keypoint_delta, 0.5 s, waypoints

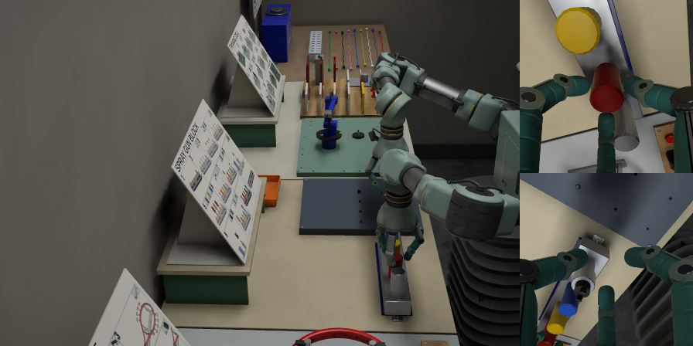R 305 900 1642, 0 100 0, 99 0 -10, 41, tips 0 -29 146, 25 14 147, -25 14 146. L 279 948 1380, 0 100 0, 100 0 8, 38, tips 0 27 147, 23 -13 146, -24 -14 146. Base. Camera 1037, -2 46 89, 100 5 0

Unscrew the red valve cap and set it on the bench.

R500500500496500500504500499t500501500i500500500m501501500 L500500501477500497524500501t500495500i493503500m507504500 B500500500
